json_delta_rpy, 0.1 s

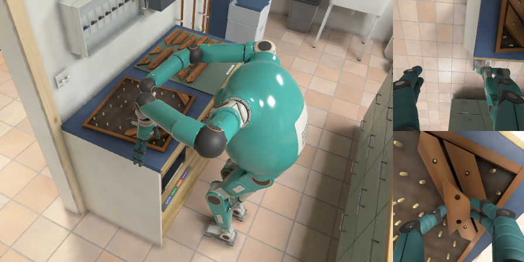R 455 157 68, 2 -5 -100, -52 85 -6, 38, tips 0 -29 145, 12 27 146, -12 27 147. L 301 415 224, 0 -1 -100, 0 -100 1, 126, tips 0 75 145, 12 -74 147, -12 -74 147. Base. Camera -176 1136 1209, 26 -65 -71, -90 -43 6

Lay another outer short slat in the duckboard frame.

{"right": {"grip": 0.19}, "base": {"forward": -0.9, "left": -5.3, "turn_left": 1.1}}
